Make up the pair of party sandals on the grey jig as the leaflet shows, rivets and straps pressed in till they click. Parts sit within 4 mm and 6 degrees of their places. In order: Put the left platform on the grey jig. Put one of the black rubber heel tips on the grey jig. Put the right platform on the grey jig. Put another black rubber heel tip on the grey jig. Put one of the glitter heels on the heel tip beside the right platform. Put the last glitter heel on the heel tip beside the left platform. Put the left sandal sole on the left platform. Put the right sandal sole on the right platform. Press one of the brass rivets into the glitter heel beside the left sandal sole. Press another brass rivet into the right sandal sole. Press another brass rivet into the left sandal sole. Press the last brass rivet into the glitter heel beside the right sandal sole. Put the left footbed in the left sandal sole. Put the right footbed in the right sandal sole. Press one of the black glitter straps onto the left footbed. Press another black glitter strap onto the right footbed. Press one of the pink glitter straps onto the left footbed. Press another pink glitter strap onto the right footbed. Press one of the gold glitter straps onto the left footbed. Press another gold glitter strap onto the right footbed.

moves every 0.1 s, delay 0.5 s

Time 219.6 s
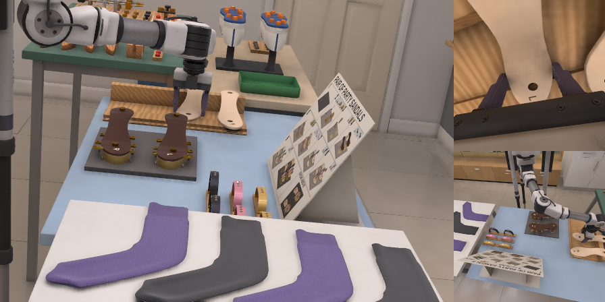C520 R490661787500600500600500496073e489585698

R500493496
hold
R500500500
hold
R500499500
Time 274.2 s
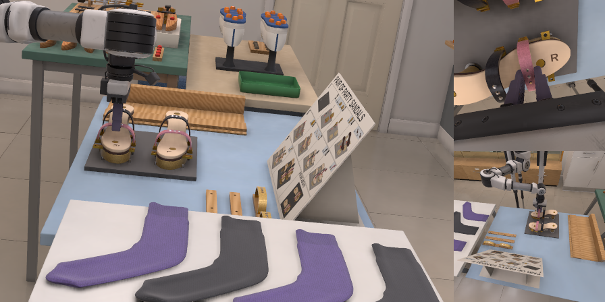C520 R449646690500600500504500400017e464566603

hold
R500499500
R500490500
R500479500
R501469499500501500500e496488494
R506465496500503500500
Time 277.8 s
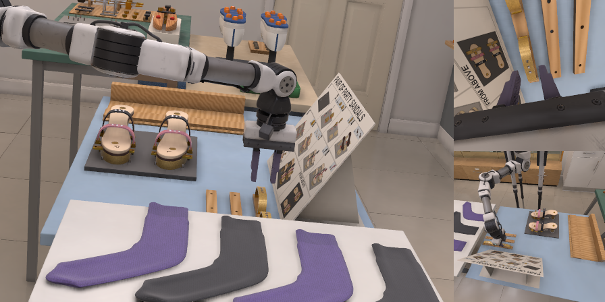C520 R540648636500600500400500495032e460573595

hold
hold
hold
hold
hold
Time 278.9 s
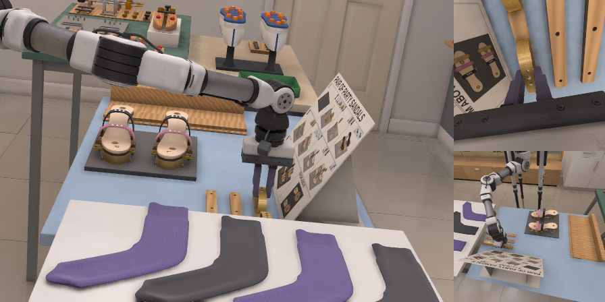C520 R540657636500600500400500495017e461578597

R460488532500468501500
R460490532500468500500
R460491533500468500500
R460491533500467501500
R460491533500467501500
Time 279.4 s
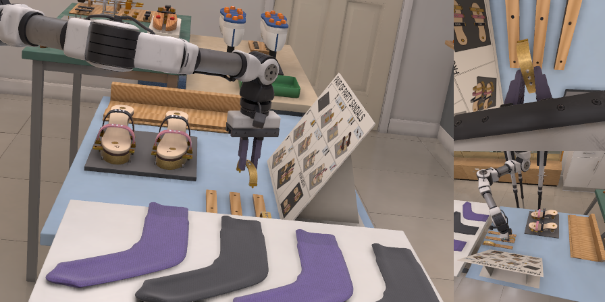C520 R528644646501600500407501463017e458570592

R460492533500468500500e503499505
R460494533500468500500
R461498532500468501500
R467508527500473501500
R475519520500480500500
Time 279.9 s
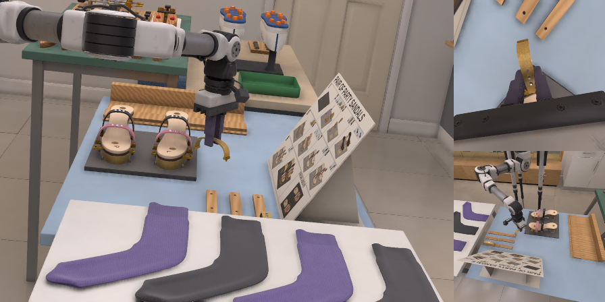C520 R507638664500600500445500416017e456565590

R486524511501489500500
R496521504
R500512500
hold
hold
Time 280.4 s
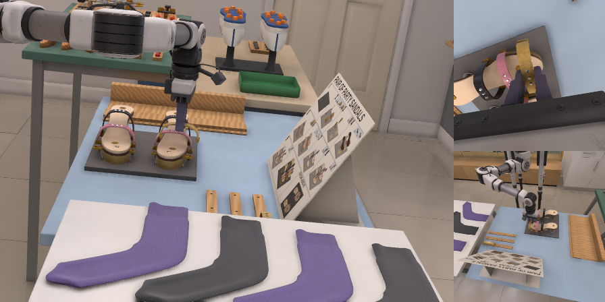C520 R487639681500600500498500400017e459565595

hold
R500502500
R500504500
R500505500
R500504500
R500504500
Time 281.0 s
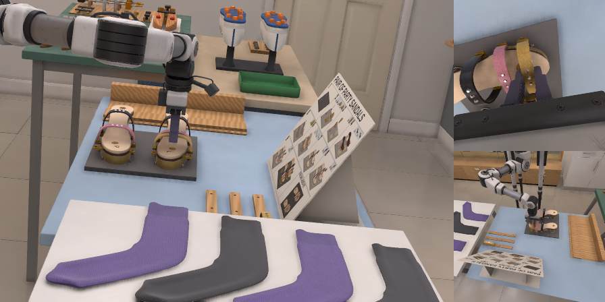C520 R485646682500600501504501400017e461569597

R500504500
R500505500
R500505500
R500505500
R500505500
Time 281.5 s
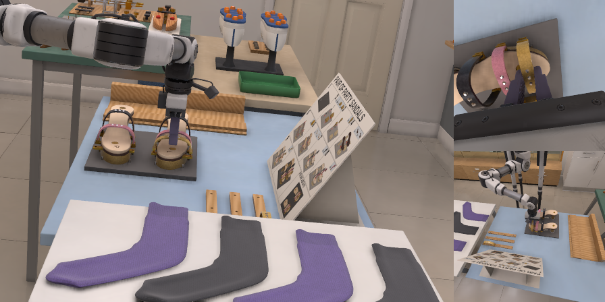C520 R485648682500600501504501400017e461570597

hold
hold
R499501500
R499498500
hold
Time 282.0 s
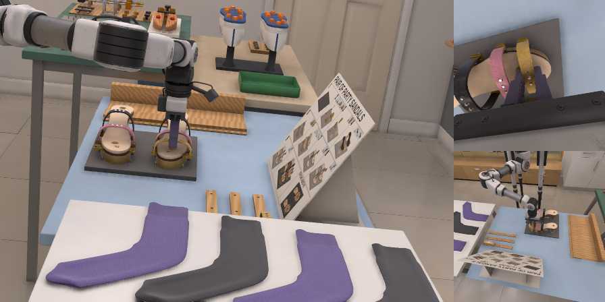C520 R485650682500600501504501400017e461571597

R500498500
hold
hold
R500500500
R500501500501500500514
R500501500501500500510
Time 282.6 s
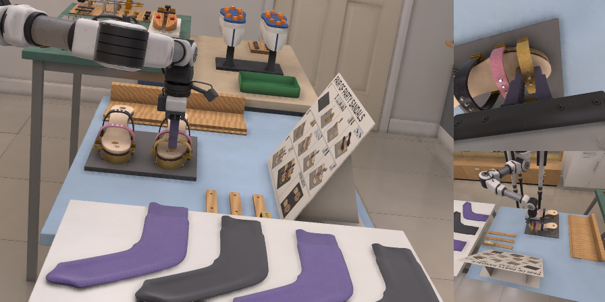C520 R485649682500600500504500400017e461571597

hold
hold
hold
hold
R500499500
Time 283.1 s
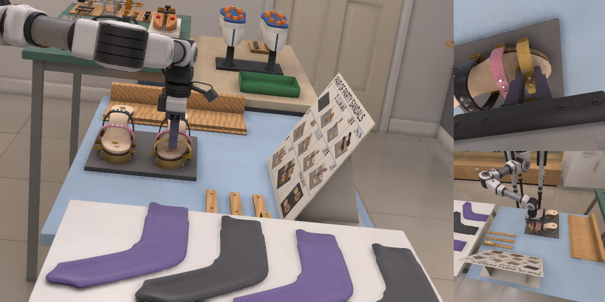C520 R485650682500600501504501400017e461571597

R500490500
R500480499
R504472493500497500500
R511469485500492500500
R520478473500485500500
R528490463499479500505
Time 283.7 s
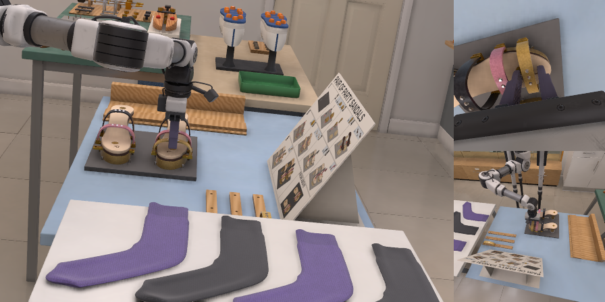C520 R485650682500600501504501400027e461571597

R531498458499476500500
R531501457500476500500
R530503457500476500500
R531503458500476499500
R531504458500476499500
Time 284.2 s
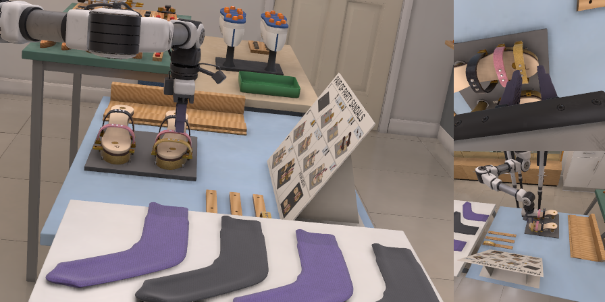C520 R490637676500600501516501401027e457564591

R531504457499475500500
R531504457499475500500
R531505458500476499500
R531505458500476499500
R531505458499476499500
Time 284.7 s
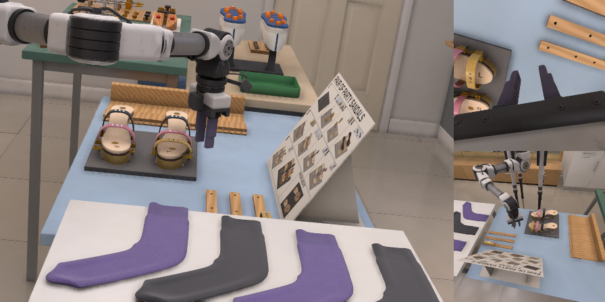C520 R506637652500600501558501418032e450566581

R530506458499476499500
R530508459500476500500
R530511460500476500500
R527513463499478499500
R519515474499485499500
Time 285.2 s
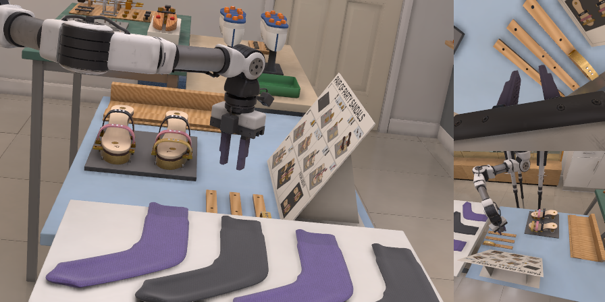C520 R523639629500600501588501452032e448570579

R512514485500491499500
R506509494
hold
R500500500499500500500
hold
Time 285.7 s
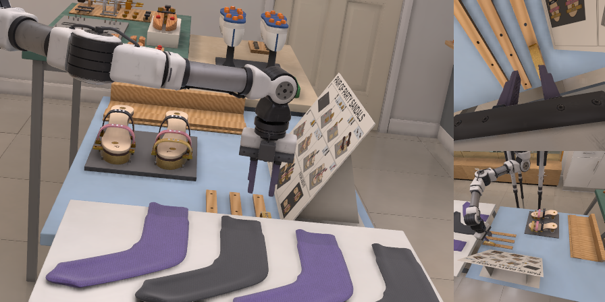C520 R538644606499600501600501494032e452575583

R500501501
R500507501500499500500
R500515500500498500500
R501518500
R501517500500499500476
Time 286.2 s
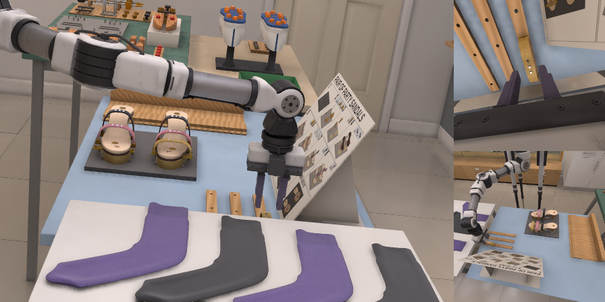C520 R541648602500600500600500502032e453577585

R500512500
R499507500
R500504500
R500502500
hold
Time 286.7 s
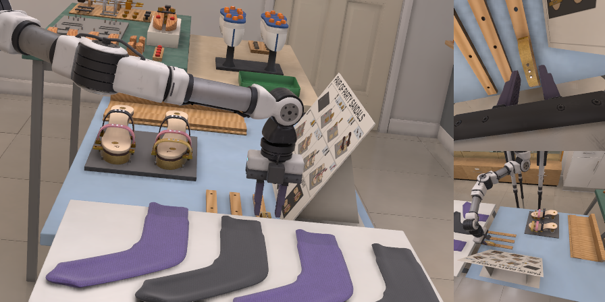C520 R541653602500600500600500504032e454580586

hold
hold
hold
R499491501
R497479503500502500500
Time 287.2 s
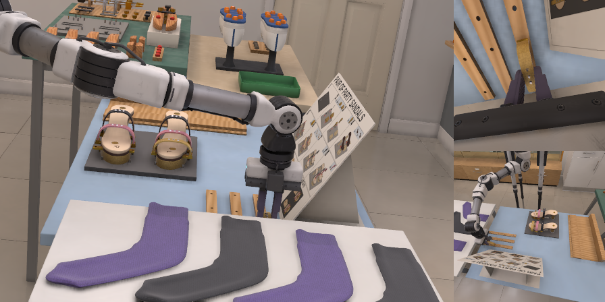C520 R541656602500600500600500505017e454582586

R483473514500508500500
R468476526500515500500
R460482532500519500500e480489476
R458487534501521500500
R457491535501521501500
R456492536500521501500
R456493537500521501500
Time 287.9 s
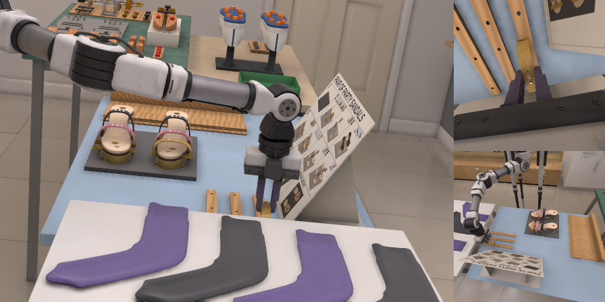C520 R538649605500600500600500499017e452577583

R456494537501522501500
R456495536501522501500
R456495537500521500500
R456495537500521500500
R456495537501521501500
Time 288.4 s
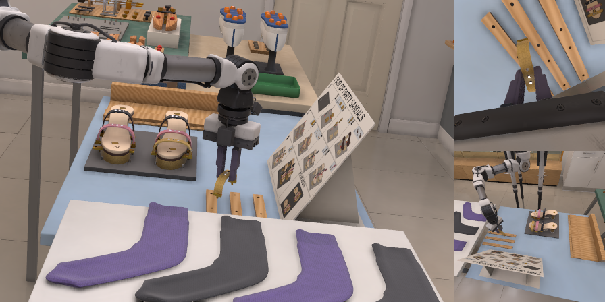C520 R516642624501600499593499462017e442571573

R456495537501521501500
R456495537500521501500
R456495536500522500500
R456496536501522500500
R456498537501521501500e519501520
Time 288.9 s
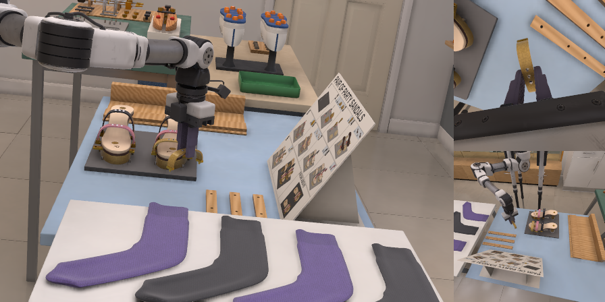C520 R492640644501600499571499429017e440567571

R457501536500521501500e523504526
R459507535500520500500
R463513531501518500500
R477518519501511501500
R492521506
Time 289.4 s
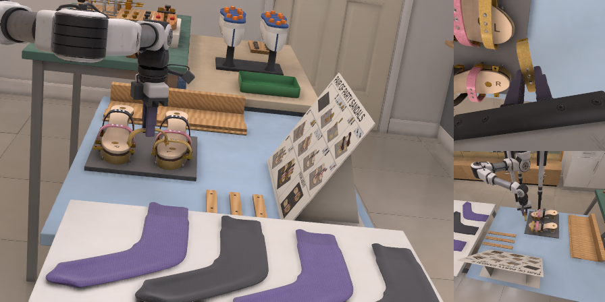C520 R468637664501600500537500407017e446564578

R499514500500501500500
hold
hold
R500502500
R500504500501500501500
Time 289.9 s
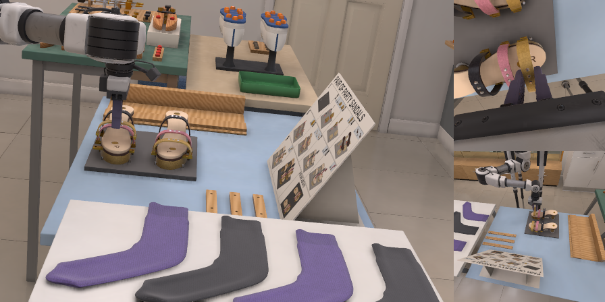C520 R449642681500600500506500400017e458567592

R500505500
R500504499
R500504500
R500504500
R500505500
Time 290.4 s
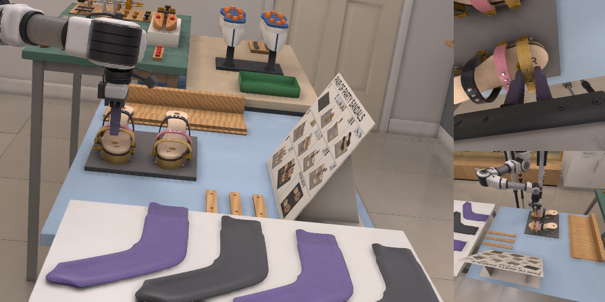C520 R449646681500600500505500400017e458569593

R500505500
R500504500
R500505500
hold
hold
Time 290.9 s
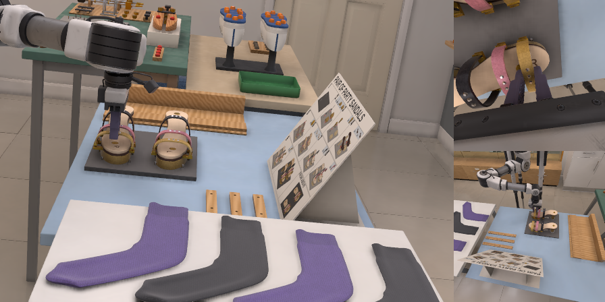C520 R449648681499600501505501400017e458571592

R500501500
R500498500
hold
R500498500
hold
hold
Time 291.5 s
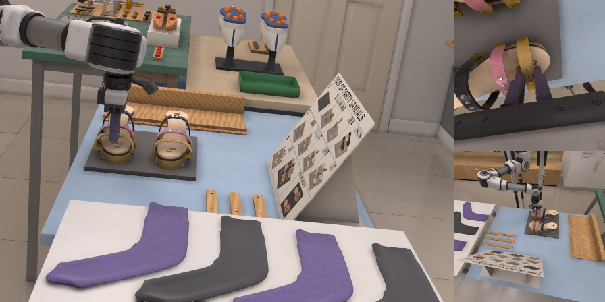C520 R449649681500600501505501400017e458571592

R500500500
R500501500501500500515
R500501500501500500510
hold
R500500500500500500500
R500499500
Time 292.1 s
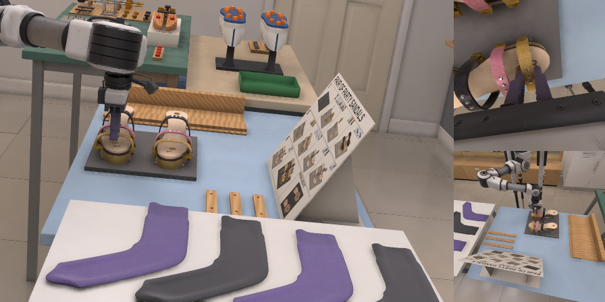C520 R449649681499600500505500400017e458571593

R500490500
R500480500
R500469500
R500460500500500500540
R499455500500500500540
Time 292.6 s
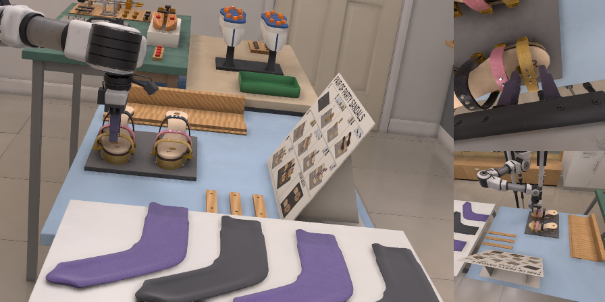C520 R449649681500600501505501400032e458571592

R499454500500500500540
R500463500500500500540
R500475500500500500540
R500487499500500501540
R501496500500500501540
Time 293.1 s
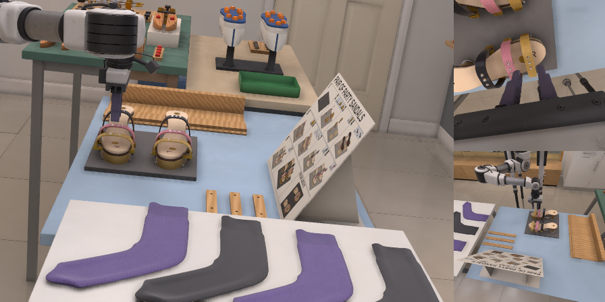C520 R449633681500600501505501400027e457564591

R500500500500500500540
R500501500500500500535
R500500500
hold
hold
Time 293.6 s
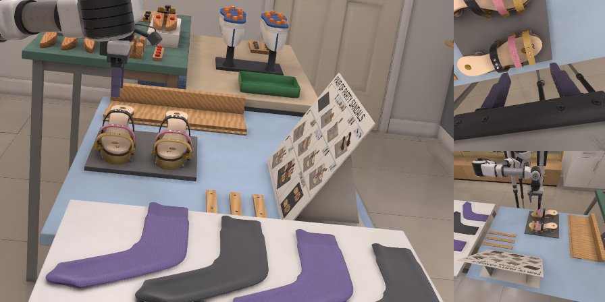C520 R449619681499600501505501400068e454556590

hold
hold
hold
hold
hold
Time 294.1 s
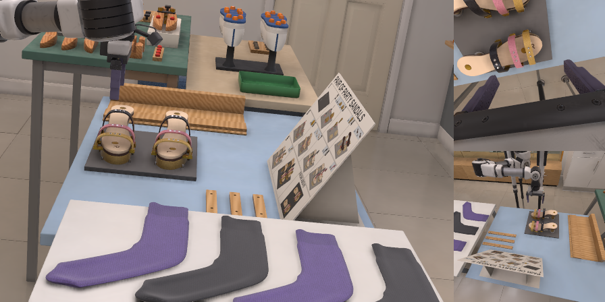C520 R449619681499600501505501400110e454556590

hold
hold
hold
hold
hold
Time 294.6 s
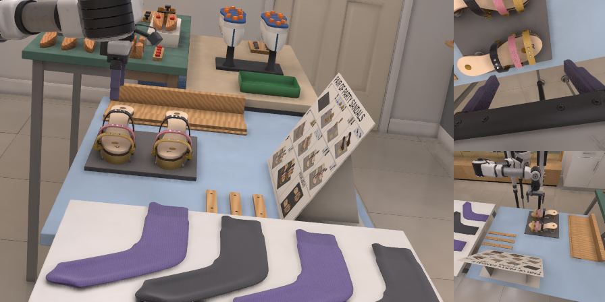C520 R449619681499600501505501400110e454556590

done
